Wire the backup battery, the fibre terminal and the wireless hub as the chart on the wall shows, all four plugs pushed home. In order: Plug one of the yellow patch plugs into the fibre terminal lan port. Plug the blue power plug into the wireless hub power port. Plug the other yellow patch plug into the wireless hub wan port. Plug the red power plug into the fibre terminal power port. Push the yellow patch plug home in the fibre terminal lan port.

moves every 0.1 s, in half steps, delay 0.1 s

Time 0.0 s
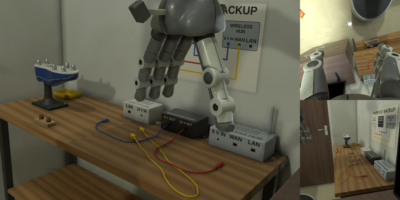C516 R513535378500600500447500585152t500408676i530590678m500590678r470590678e422428382

hold
B505500500
B518500500
B533500499
B545500499
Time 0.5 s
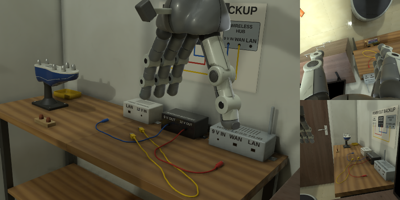C516 R517535380501600500447500585152t500408676i530590678m500590678r470590678e425428383

B550500499
B548500499
B539500499
B525500499
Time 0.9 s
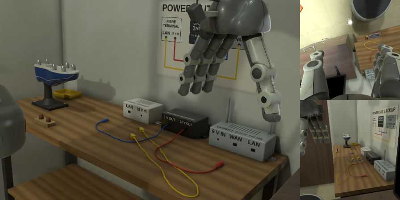C516 R536535391500600500448500585152t500408676i530590678m500590678r470590678e443428394

hold
hold
B500500500
Ri500504499r500504499
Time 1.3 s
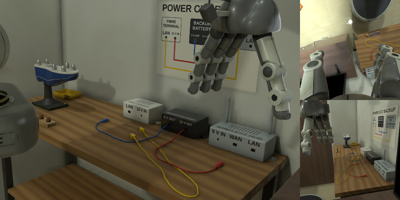C516 R539535393500600500448500585152t500408676i530590678m500590678r470590678e448428397

Ri500514494r500514494
Ri500524486r500524486
Ri500520488r500520488
Ri500516489r500516489
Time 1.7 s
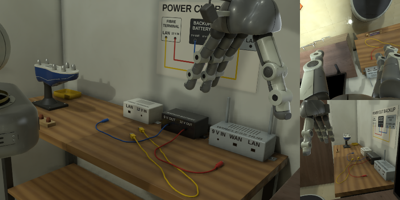C516 R539535393500600500448500585152t500408676i530608669m500590678r470608669e449428397

Ri500513490r500513490
hold
hold
R492510523501486498500t500502500i500502498m500499500r500502498
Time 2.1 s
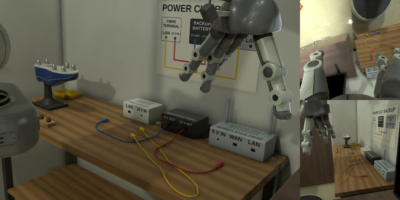C516 R539535393500600500448500585152t500407676i530623658m500590678r470623658e448428397

R482520550504472497500t500510500m500490500
R475526573505468496500t500512500m500488500
R471532584505470496500t500510499m500490499
R468534589504472497500t500509499m500490499
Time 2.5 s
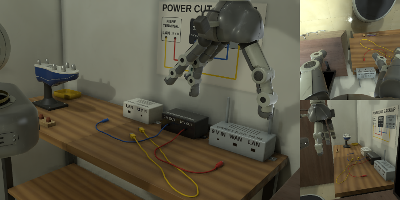C516 R535540405502600503432499574138t500418676i530624657m500579679r470624657e446427399

R467536591504474497500t500507500m500489500
R466536593505476498500t500507500m500488500
R467536591505478498500t500507500m500488500
R468536589505478498500t500507500m500488500
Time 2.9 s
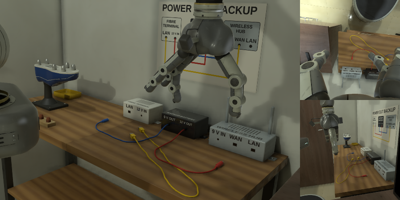C516 R528548426503600506419499559116t500426676i530625657m500565678r470625657e445427402

R470536590505478498500t500508500m500488500
R469536592505478498500t500508499m500488500
R467534591505478498500t500509499m500488496
R468534589505478498500t500509500m500488491
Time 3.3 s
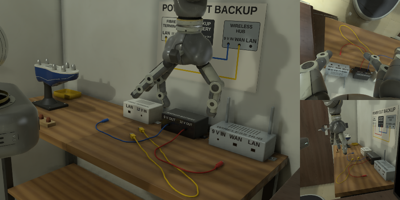C516 R521556446503600509410498544092t500435676i530625657m500550678r470625657e447428406

R468536589505478498500t500510500m500487484
R467536591505478498500t500510500m500488486
R469534592505480498500t500510500m500496493
R470534590506478501500t500511493m500497497
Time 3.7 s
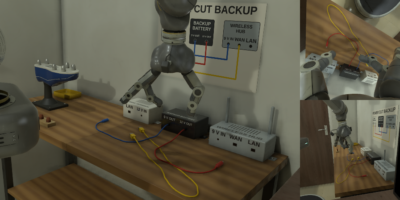C516 R514564467502599513404498528064t500446676i530625657m500533661r470625657e453430412

R470536590506478501500t500512488m500497499
R470536590505478498500t500512484
R468536589505478498500t500511489m500499500
R467536591506478501500t500508499i500497503m500490497r500497503
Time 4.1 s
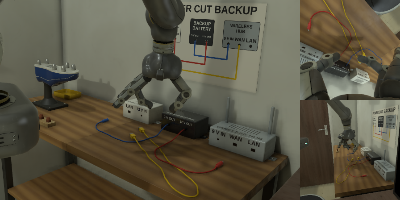C516 R506573487499599516401497511046t500462663i530625657m500531660r470625657e460435420

R470536590506478501500t500496504i500501500m500499500r500501500
R470536590506476501500t500498498
R467536591506476501500t500500496i500501499r500501499
R471538589504476500500t500503496e523542555
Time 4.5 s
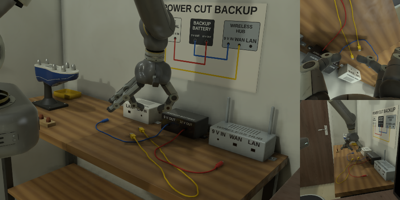C516 R499581508494598519400496493042t500464660i530624657m500529660r470624657e468443431

R472540587506476501500t500503498m500501500e520546556
R474542574506476501500t500505499i500499500m500490496r500499500e524548545
R481538556506478501500t500502500i500502498m500501500r500502498e526544532
R491522529504486500500
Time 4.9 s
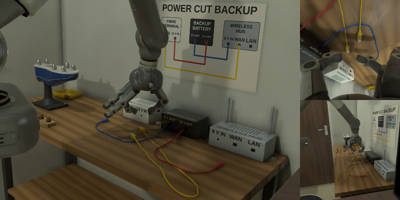C516 R493590526490597520403495475034t500468658i530621660m500525658r470621660e473454443

Ri500503497r500503497
Ri500504496r500504496
hold
hold
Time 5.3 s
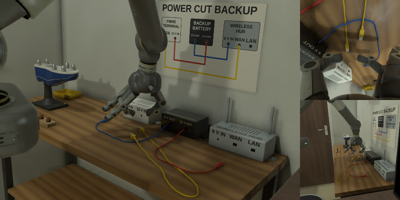C516 R492592528489597521405495471039t500468658i530621660m500530660r470621660e475457445

hold
R500526500496502498500
R499554502490502497500
R498562504490502497500
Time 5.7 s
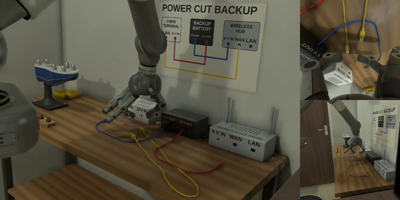C516 R492596528490598519404496472039t500468658i530622660m500530660r470622660e475458447

R500552500
R499536497499500497500
R501526498
hold
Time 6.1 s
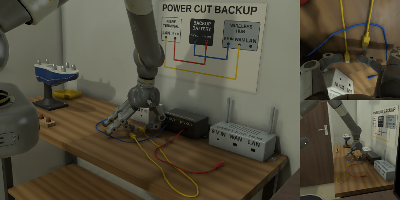C516 R492606528491598516404496472039t500468658i530622660m500530660r470622660e476465453

hold
hold
hold
R500502500t500505500i500503497m500496500r500503497
R500504500t500506500m500495500
